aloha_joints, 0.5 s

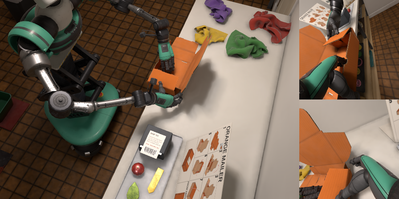R joints 79 43 -86 80 97 -21 60, 645 -58 870, 0 88 -48, 96 -13 -24, 96, tips 20 -17 121, 21 102 125, 4 106 125, -13 107 122, -28 104 102. L joints 48 34 -38 95 60 -75 -26, 546 124 820, 2 9 -100, -51 86 6, 96, tips 15 8 122, 21 -106 124, 3 -107 125, -13 -107 122, -28 -104 102. Torso joints 214. Base. Camera 819 -864 2073, -18 51 -84, 94 34 0
[0.834, 0.597, -0.659, 1.655, 1.053, -1.302, -0.446, 1.00, 0.015, 0.008, 0.122, 0.021, -0.106, 0.124, 0.003, -0.107, 0.125, -0.013, -0.107, 0.122, -0.028, -0.104, 0.102, 1.380, 0.745, -1.506, 1.401, 1.694, -0.372, 1.049, 1.00, 0.020, -0.017, 0.121, 0.021, 0.102, 0.125, 0.004, 0.106, 0.125, -0.013, 0.107, 0.122, -0.028, 0.104, 0.102, 0.214, 0.000, 0.000, 0.000]

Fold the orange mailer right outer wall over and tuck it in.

[0.858, 0.570, -0.693, 1.597, 1.045, -1.339, -0.458, 1.00, 0.015, 0.007, 0.122, 0.021, -0.106, 0.125, 0.007, -0.102, 0.127, -0.012, -0.107, 0.122, -0.028, -0.104, 0.103, 1.252, 0.570, -1.247, 1.090, 2.051, -0.684, 0.392, 0.94, 0.001, 0.010, 0.126, 0.021, 0.105, 0.125, 0.004, 0.106, 0.125, -0.013, 0.107, 0.122, -0.028, 0.104, 0.102, 0.213, 0.000, 0.000, 0.000]
